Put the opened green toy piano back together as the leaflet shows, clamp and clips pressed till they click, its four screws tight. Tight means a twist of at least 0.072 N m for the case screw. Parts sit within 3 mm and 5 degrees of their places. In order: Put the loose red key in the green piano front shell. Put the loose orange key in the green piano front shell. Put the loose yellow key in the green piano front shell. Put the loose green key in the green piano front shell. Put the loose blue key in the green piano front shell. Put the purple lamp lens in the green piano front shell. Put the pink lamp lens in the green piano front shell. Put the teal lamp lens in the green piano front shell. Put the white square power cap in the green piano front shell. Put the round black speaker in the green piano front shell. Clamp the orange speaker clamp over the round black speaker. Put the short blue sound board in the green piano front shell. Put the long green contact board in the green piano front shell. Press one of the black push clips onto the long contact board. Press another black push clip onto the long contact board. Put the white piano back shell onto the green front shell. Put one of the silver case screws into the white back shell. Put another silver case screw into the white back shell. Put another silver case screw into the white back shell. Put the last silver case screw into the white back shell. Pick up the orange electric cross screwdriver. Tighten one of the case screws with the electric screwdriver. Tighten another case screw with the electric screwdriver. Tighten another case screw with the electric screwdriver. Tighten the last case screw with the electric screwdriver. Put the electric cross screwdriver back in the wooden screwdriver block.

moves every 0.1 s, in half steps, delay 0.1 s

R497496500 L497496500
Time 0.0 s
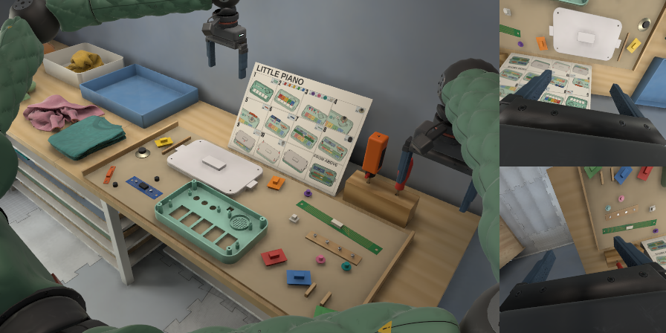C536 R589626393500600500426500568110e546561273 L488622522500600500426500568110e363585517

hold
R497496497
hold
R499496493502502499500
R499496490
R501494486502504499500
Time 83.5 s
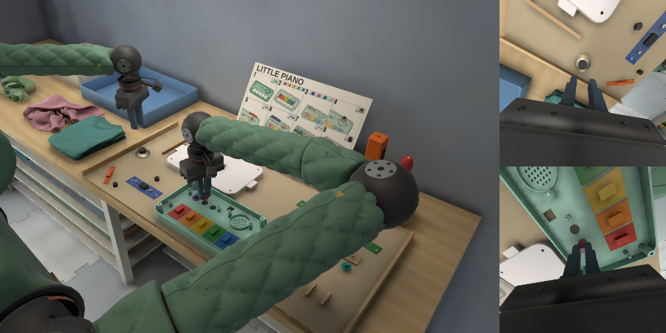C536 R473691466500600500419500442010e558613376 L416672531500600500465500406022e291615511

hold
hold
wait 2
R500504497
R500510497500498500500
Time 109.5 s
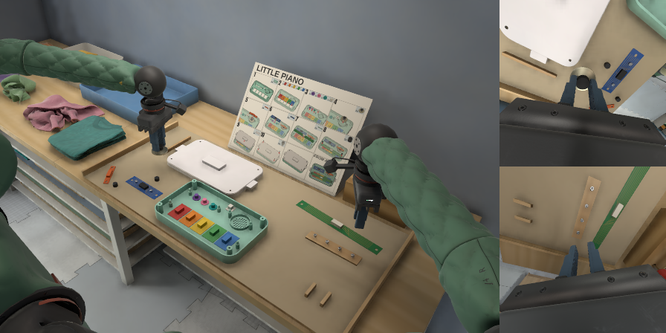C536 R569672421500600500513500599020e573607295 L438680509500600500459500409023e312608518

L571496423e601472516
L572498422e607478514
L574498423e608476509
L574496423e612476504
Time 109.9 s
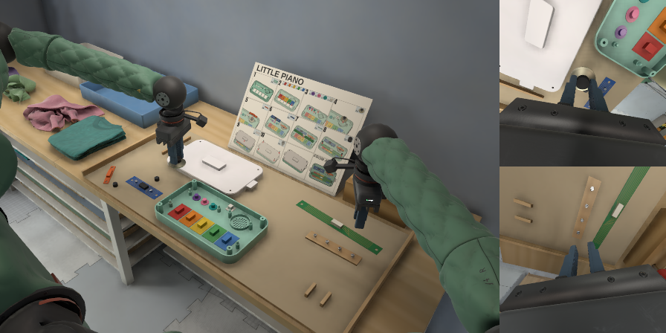C536 R569672421500600500513500599020e573607295 L454679492500600500459500409023e333601521

L572496422e609480501
L572498422e615484496
L572498424e610484492
L571496423
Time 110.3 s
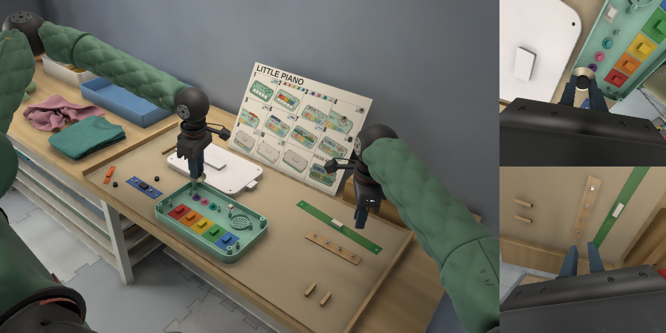C536 R569672421500600500513500599020e573607294 L470679476500600500459500409023e356595521

L571496423
L571498423e611494478
L571500426e610494474
L568502428e604500474
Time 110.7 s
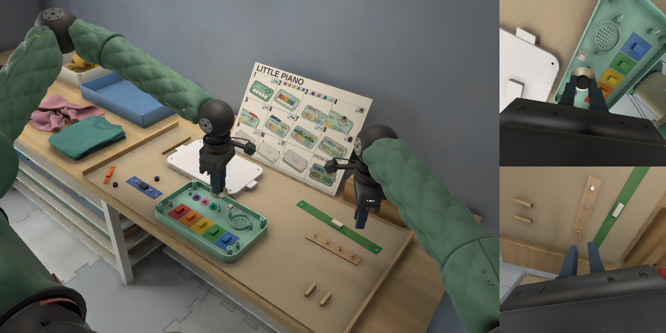C536 R569672421500600500513500599020e573607294 L486680459500600500459500409023e379591517

L549522444e588518479
L534540463e566528488
L516542481e543530495
L505530493
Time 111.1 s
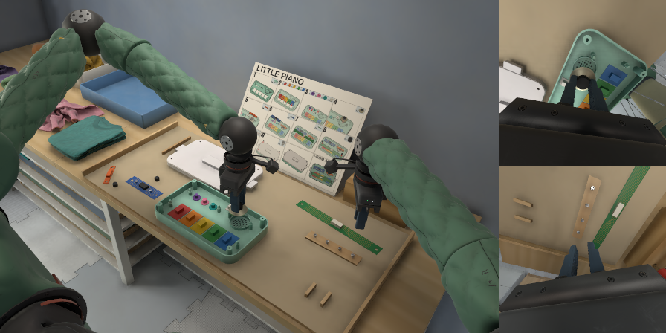C536 R569672421500600500513500599020e573607295 L498685447500600500459500409023e397592512

L497512500
L497502500
hold
hold
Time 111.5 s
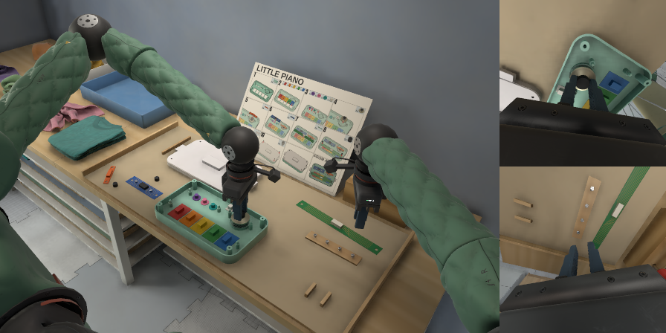C536 R569672421500600500513500599020e573607295 L499689446500600500459500409023e399594512

hold
hold
L496496501
L494498502
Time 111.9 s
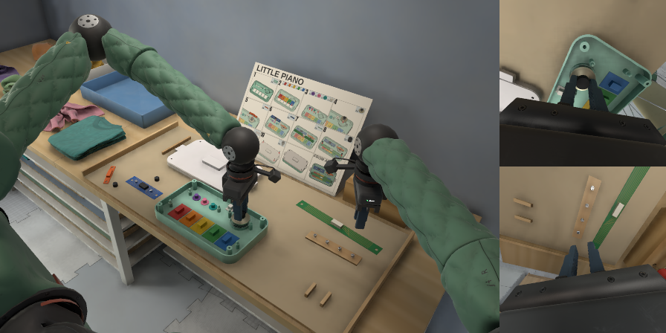C536 R569672421500600500513500599020e573607294 L499689446500600500459500409023e399594512

hold
hold
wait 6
L497502500
L497508500
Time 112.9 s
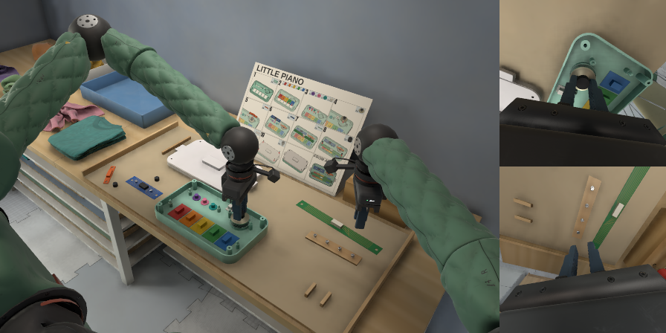C536 R569672421500600500513500599020e573607295 L498689446500600500459500409023e398594513

L499512498
L499512498
L497510500
L497508500
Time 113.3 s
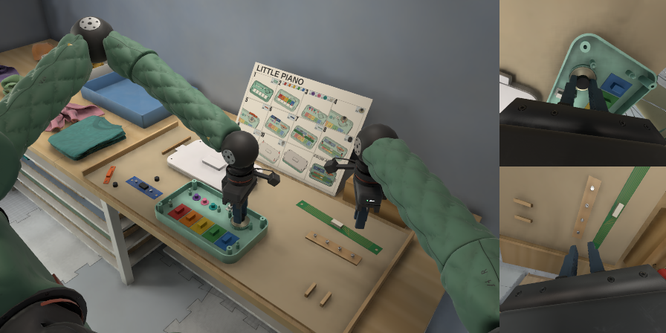C536 R569672421500600500513500599020e573607295 L499692446500600500459500409023e399596513

L497504500
L497500500
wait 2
L497498500500500500510
hold
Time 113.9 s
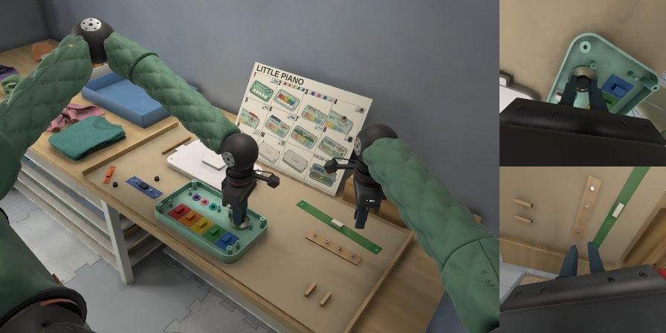C536 R569672421500600500513500599020e573607295 L498693446500600500459500409023e400596513

hold
hold
hold
hold
L497482500
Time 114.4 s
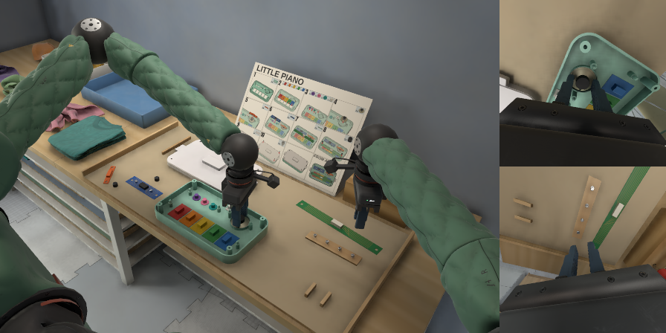C536 R569672421500600500513500599020e573607295 L498694446500600500459500409033e400596513

L496464501500502500500
L484446509500506500500
L466440516500510500500e460482508
L440456531500518500500e433488518
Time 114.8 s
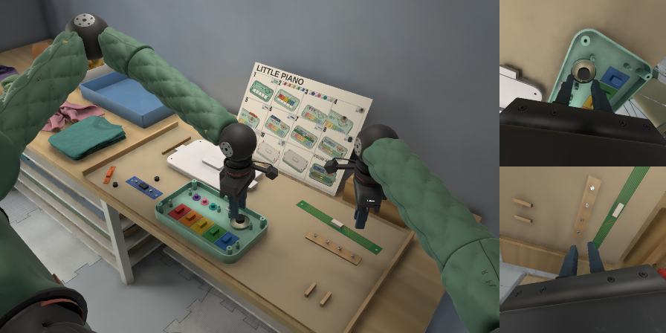C536 R569672421500600500513500599020e573607295 L496685447500600500457500410033e396594513

L417478542500526500500e413506528
L407494548500530500500e403520531
L404496551500530500497e397524528
L404498551500530500500e395526522
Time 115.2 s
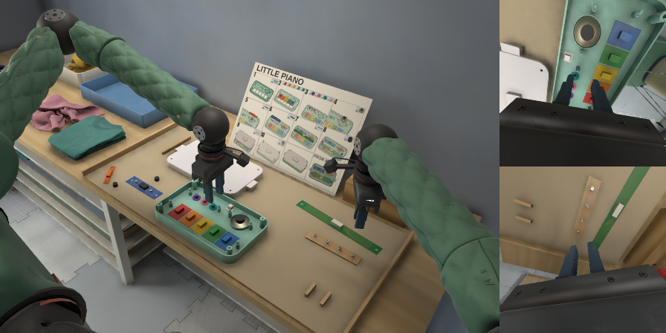C536 R568672421500600500513500599020e573607295 L479681456500600500440500420033e377592518

L403498552500530500500e387528519
L404498551500530500500e391532512
L403498552501532502500e386534509
L404498551501530502500e388534502
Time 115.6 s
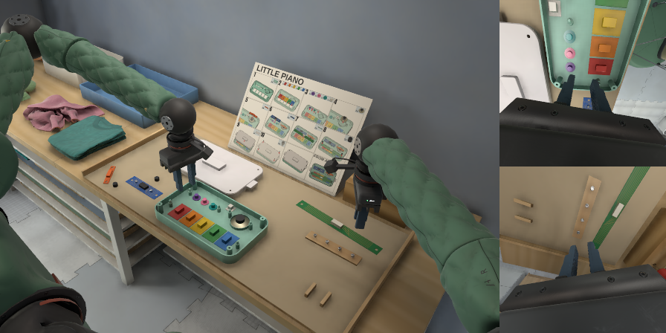C536 R569672421500600500513500599020e573607294 L459681468501600500423501436030e351597522

L403498552498530501500e383536496
L404498551498530501500e383538490
L406498550501530502497e386542485
L406498550501530502500e387546479
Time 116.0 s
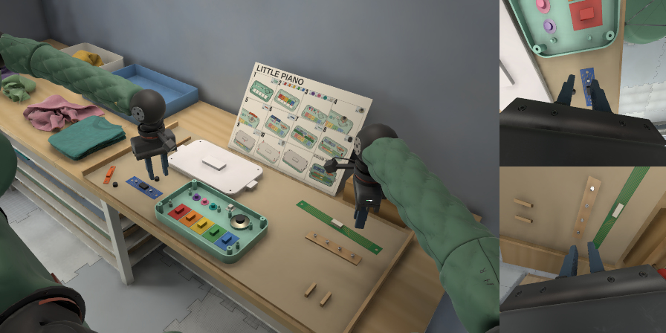C536 R568672421500600500513500599020e573607294 L438681479500600500411500455030e323605521

L404498551500532500500e384548470
L406498550500532500500e391548465
L403498550501530502500e394552460
L406498550501530502500e401552456
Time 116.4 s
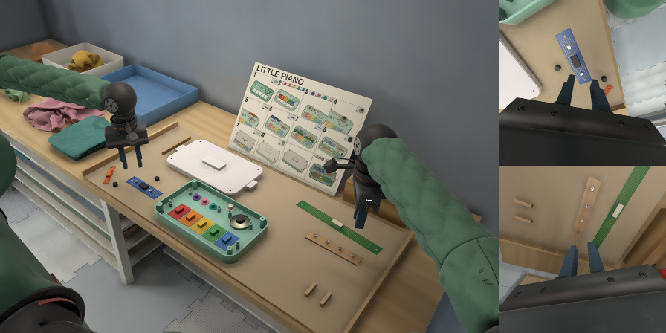C536 R568672421500600500513500599020e573607295 L417681490501600500403501477029e296615514

L410498549501530502500e407554454
L420506542500526500500e422550456
L438516532500520500500
L463522519501512502500
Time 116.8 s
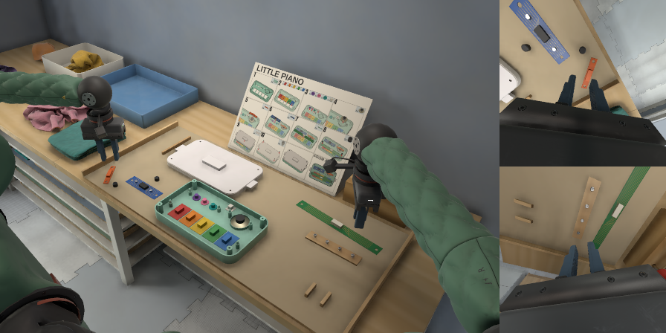C536 R568672421500600500513500599020e573607295 L399683500501600499400501497027e274628503

L484522506
L497512500501502502500
hold
hold
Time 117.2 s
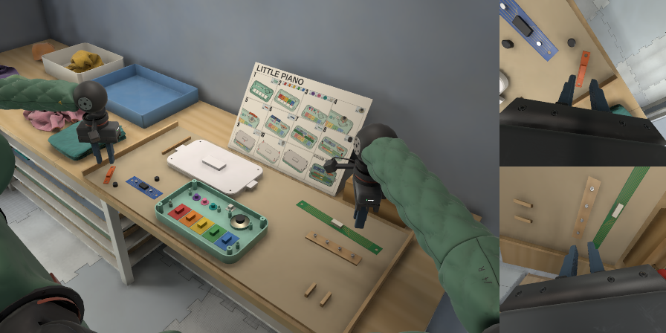C536 R568672421500600500513500599020e573607295 L396687502500600500400500502027e269632499

L500496497
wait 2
L502498496
L503496495
hold
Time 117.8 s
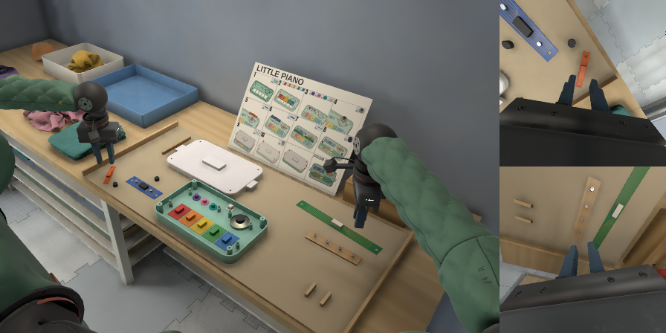C536 R568672421500600500513500599020e573607295 L396687502500600500400500502027e270631499

hold
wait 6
L502512499
L502528499
L499538498
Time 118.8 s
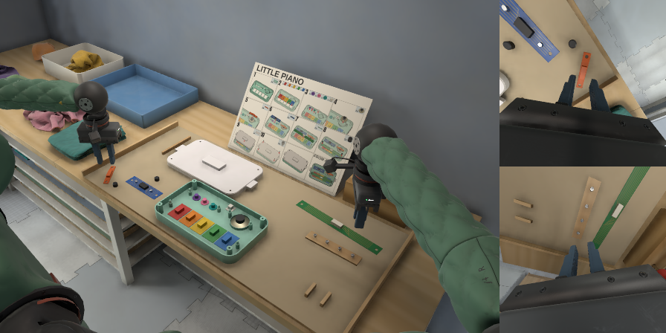C536 R568672421500600500513500599020e573607295 L396688502500600500400500502027e270631500

L499540498
L499532498
L500520497
L500508497
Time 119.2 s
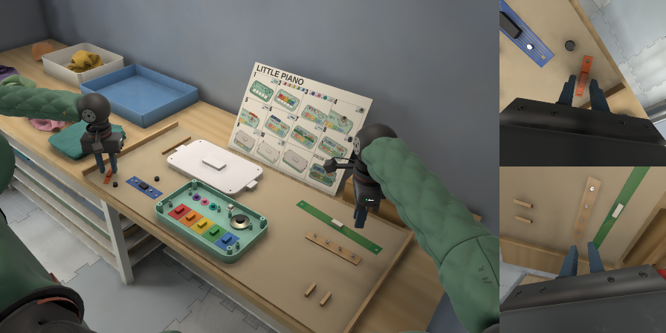C536 R568672421500600500513500599020e573607295 L396697502500600500400500502027e270633500

hold
hold
L499498498500500500473
hold
hold
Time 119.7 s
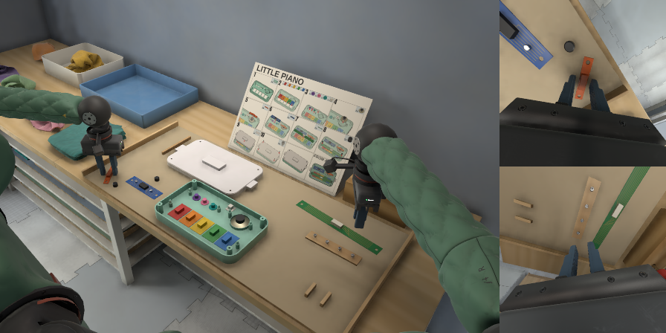C536 R568672421500600500513500599020e573607295 L396698502500600500400500502027e270633500

L500496497
hold
hold
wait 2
L502480499
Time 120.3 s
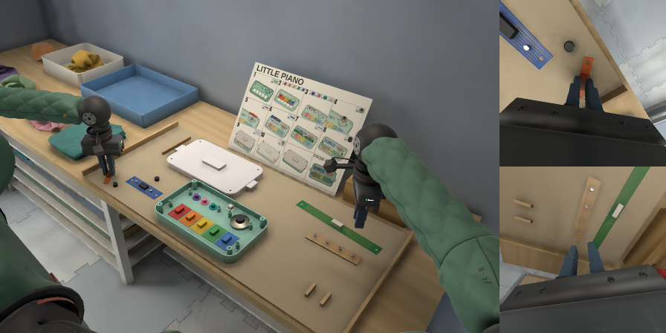C536 R568672421500600500513500599020e573607295 L396698502500600500400500502011e270633500

L502460499
L503438495500498500500
L511426491500496500500e518472511
L534434478500492500500
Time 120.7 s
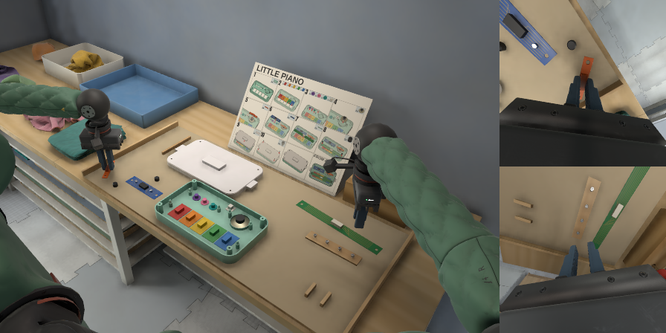C536 R568672421500600500513500599020e573607295 L397691502500600500400500501011e270632500

L561448466500486500500
L583472452500480500500
L595490447500476500500e616436558
L598496445500476500500e626436555
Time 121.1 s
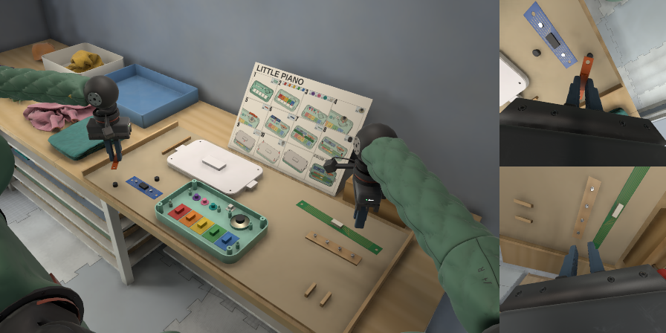C536 R568672421500600500513500599020e573607295 L409680495500600500400500491011e283622508

L599496443500474500500e633440549
L598496442499474498500e636448541
L598498442499476498500e636454536
L596498446500476497500e636460526
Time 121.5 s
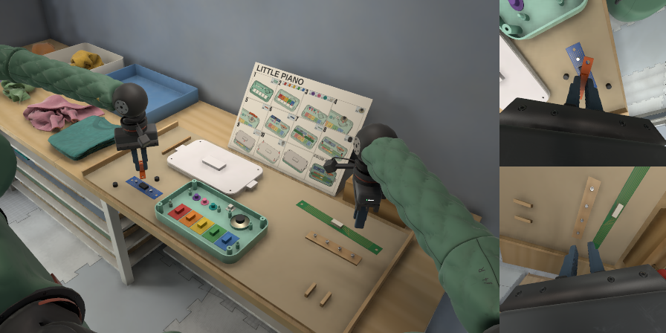C536 R568672421500600500513500599020e573607295 L430680483499600500404499472011e310609518

L598498445502476499500e639464520
L599496443500476500500e641468513
L596496446499476498500e636472504
L595496445500474497500e631476498
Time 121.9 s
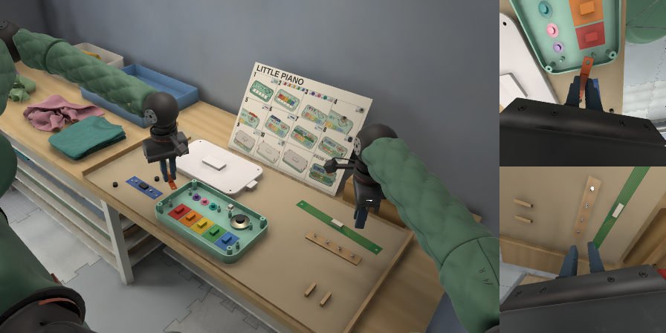C536 R569672421500600500513500599020e573607295 L452680472499600500411499455011e339600522

L595496445500474497500e631480493
L596498446499476498500e630482485
L595498447500476500500
L596498446502476499500
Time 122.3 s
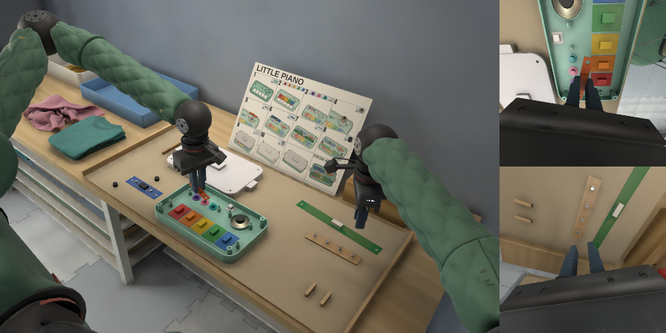C536 R569672421500600500513500599020e573607294 L473680460499600500421499439011e367593520

L593498446500476497500
L583504452499478498500e607502471
L564510464499482498500e584504475
L539518477500490497500
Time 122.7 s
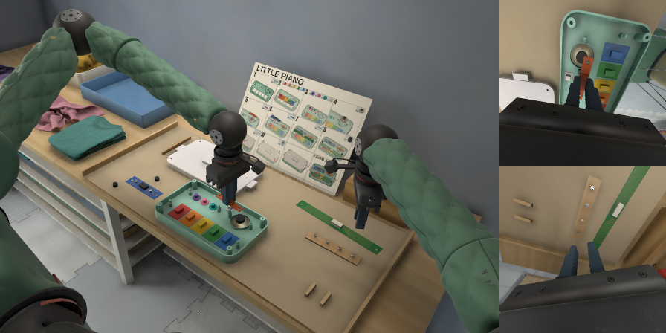C536 R569672421500600500513500599020e573607295 L493681449499600500433499426011e391591514

L515524490
L502516499
L498502501500498500500
hold
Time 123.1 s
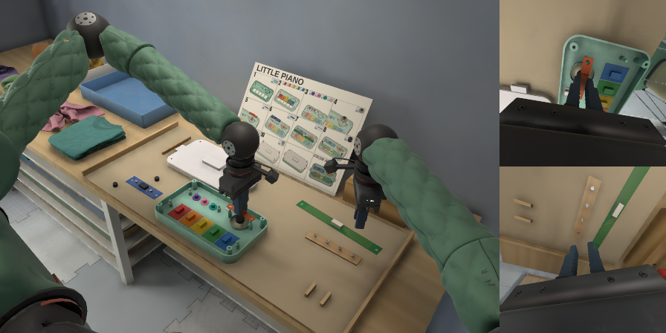C536 R569672421500600500513500599020e573607295 L499685445500600500436500423011e398593512

hold
hold
hold
L494498502
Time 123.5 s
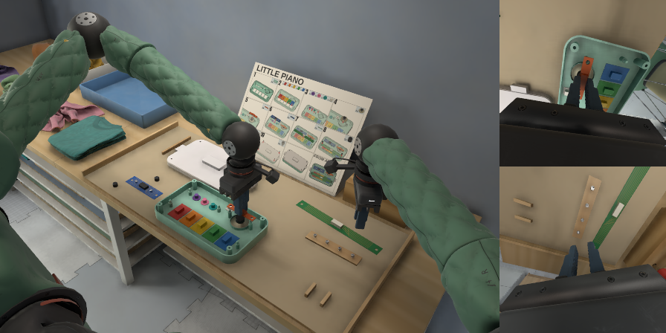C536 R569672421500600500513500599020e573607294 L499685445500600500437500422011e398593512

L493498504
hold
hold
hold
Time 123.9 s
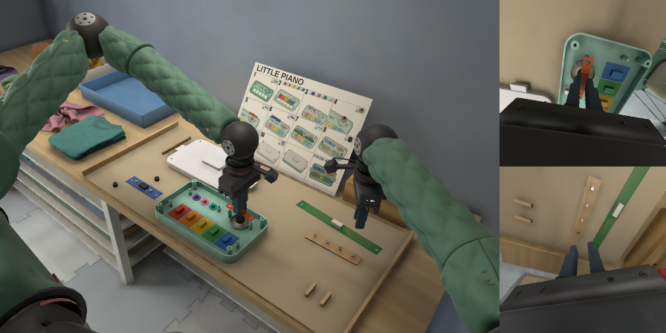C536 R569672421500600500513500599020e573607295 L498685446500600500437500422011e397593512

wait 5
L497504500
L497510500
L497514500
L497514500
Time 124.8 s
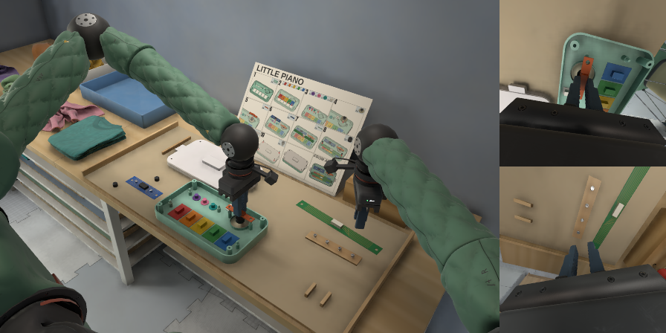C536 R569672421500600500513500599020e573607295 L498687446500600500437500422011e398593513

L497512500
L497510500
hold
hold
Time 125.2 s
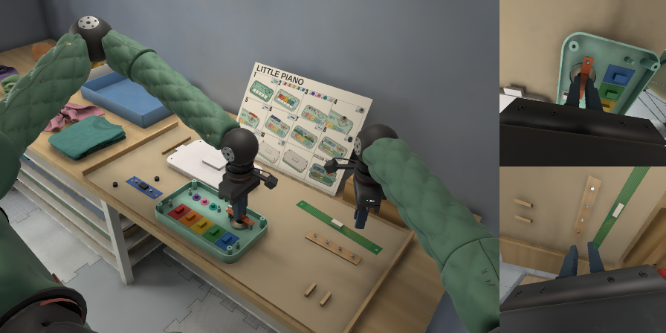C536 R569672421500600500513500599020e573607295 L498690446500600500437500422011e399595513

L499500498501500502500
hold
hold
L497506500
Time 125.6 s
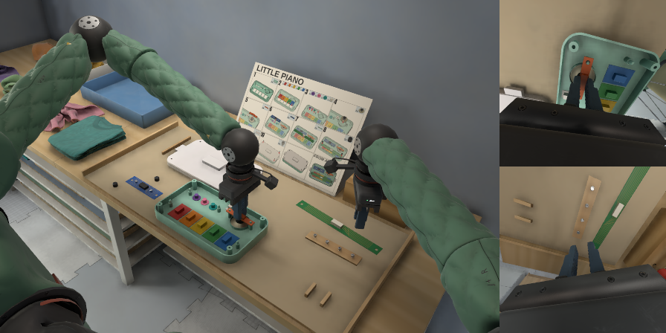C536 R569672421500600500513500599020e573607295 L498690446500600500437500422011e399595513

L497512500
L497522500
L497532500
L497534500
hold
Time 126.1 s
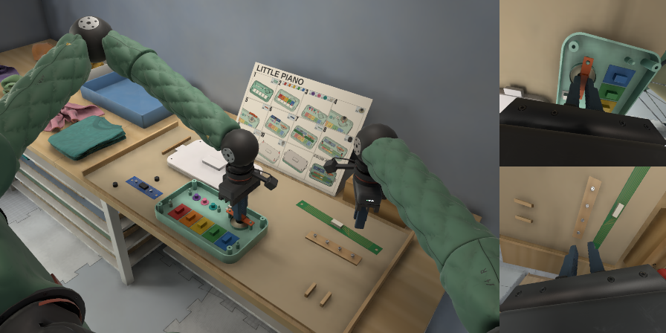C536 R568672421500600500513500599020e573607295 L498690446500600501437501422011e399596513

hold
L497530500
L497518500
L497508500e507506499
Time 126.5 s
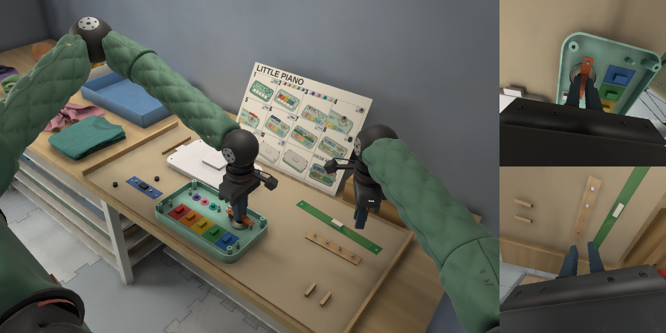C536 R569672421500600500513500599020e573607295 L498691446500600501437500422011e399596513

L497502500e504500499
L497498500
hold
hold
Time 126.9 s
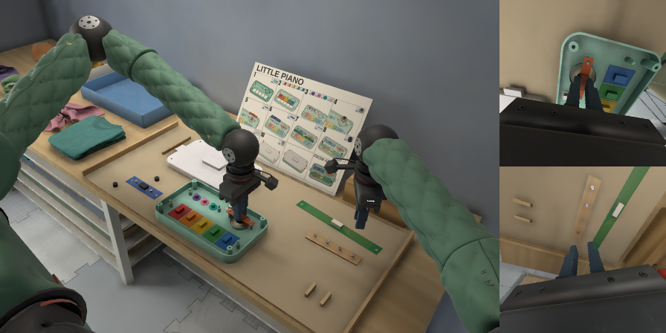C536 R569672421500600500513500599020e573607295 L499690446499600501437500422011e399595512

hold
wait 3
L497498500500500500510
L497498500500500500509
hold
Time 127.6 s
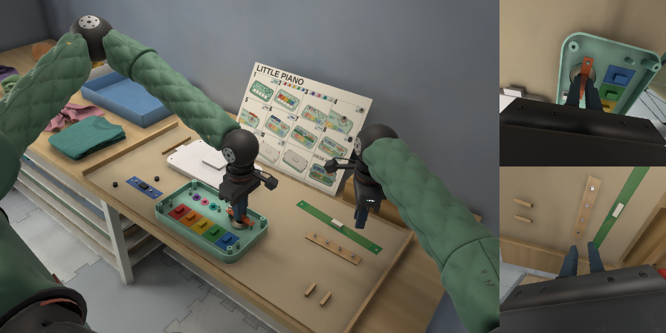C536 R569672421500600500513500599020e573607295 L498690446500600501437500422013e399595512

hold
hold
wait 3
L497480500
L494464500500498500500
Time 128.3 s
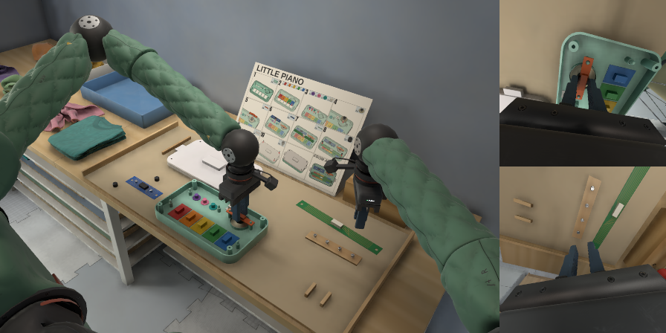C536 R569672421500600500513500599020e573607295 L498691446499600501437500422020e399595512

L487458503500488500500
L478462511502476499500
L472472516502468499500
L469486516500464500500
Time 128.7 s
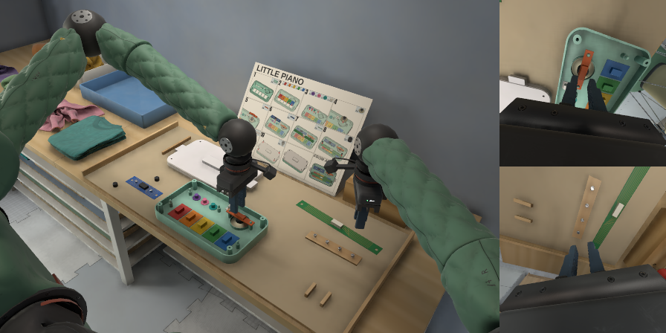C536 R569672421500600500513500599020e573607295 L496683447500600501444501417020e395591512

L469492516499462498500e476496505
L468496517499460498500e473492505
L465498517500462500500
L465498517500462500500
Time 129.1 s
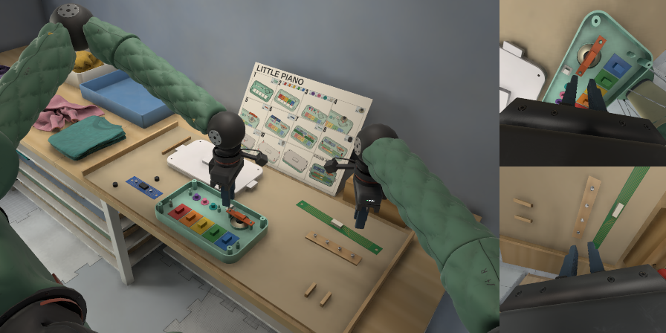C536 R569672421500600500513500599020e573607295 L490681451500600500469500405020e387587514

L466496516500462500500
L466498516500462500503
L469498516500462500500
L468498517500462500500e476496502
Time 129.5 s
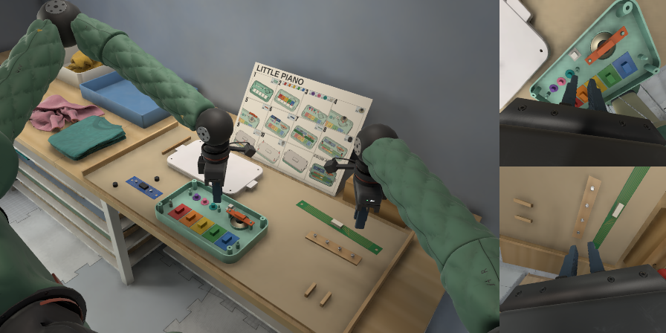C536 R569672421500600500513500599020e573607294 L483681454500600500498500400020e379586515

L465498517500462500500
L466498516500462500500
L468496517500460500500
L468496517500462500500
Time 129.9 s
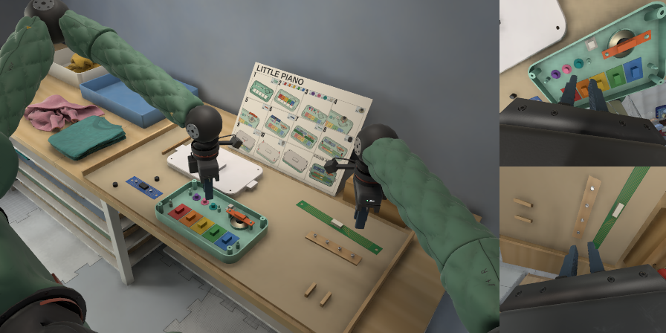C536 R569672421500600500513500599020e573607294 L476681458500600500526500403023e372584516

L466498516500462500500e474496501
L466498516500462500500
L468498517500462500500
L466498519500462500503
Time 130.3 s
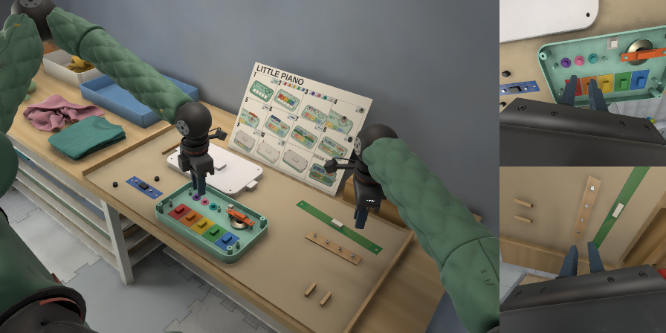C536 R569672421500600500513500599020e573607294 L470681462500600500553500415023e364582516

L468498517500462500500
L465498517500460500500
L466498516501462502500e475496498
L466496516501462502500e473494497
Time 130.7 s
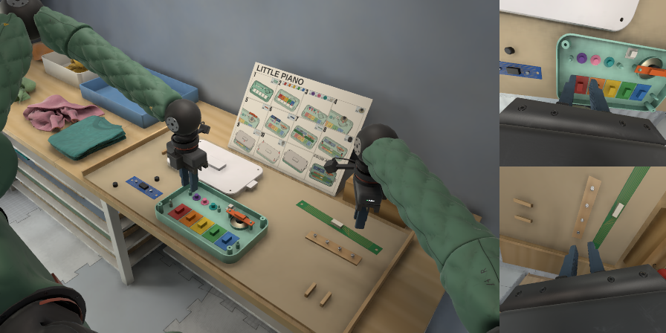C536 R569672421500600500513500599020e573607294 L463681466500600500575500434026e355582516

L468496517500462500500e473500499
L468498517500462500500
L466500516500462500500
L466498516500462500500
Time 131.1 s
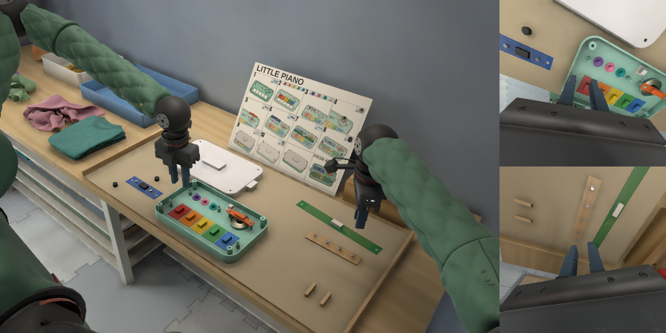C536 R569672421500600500513500599020e573607294 L456681469500600500591500458026e347581515

L468496517500462500500e462532511
L468498517500462500500e462542514
L468500517500462500500
L466498516500462500500
